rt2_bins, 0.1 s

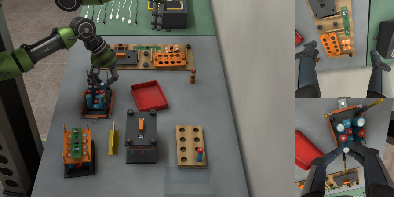R 349 -15 90, -9 0 -100, -100 -3 9, 8, tips 0 -12 145, 12 13 146, -12 13 146. L 502 335 173, 0 0 -100, 9 100 0, 126, tips 0 75 145, 12 -74 147, -12 -74 147. Base. Camera 705 -1015 1004, -14 71 -69, 98 19 0

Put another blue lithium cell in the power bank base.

0 128 128 128 128 128 128 255 128 128 128 128 128 128 128 128 128 128 128 128 128 128 128 0 128 128 128 128 128 128 128 128 128 128 128 128
